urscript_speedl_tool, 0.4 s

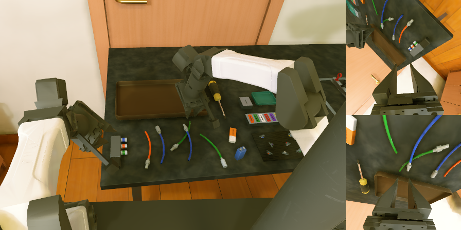R 102 627 610, -11 93 34, -93 2 -36, 26. L -136 539 434, 23 72 66, -56 65 -52, 34. Camera 701, 4 72 69, 100 -6 0

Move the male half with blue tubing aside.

speedl(in_tool([0.000, 0.000, 0.000, 0.00, 0.00, 0.00]), a=5) # right
rq_move(166) # right
speedl(in_tool([0.037, -0.034, 0.041, -0.20, 0.26, 0.61]), a=5) # left
rq_move(156) # left
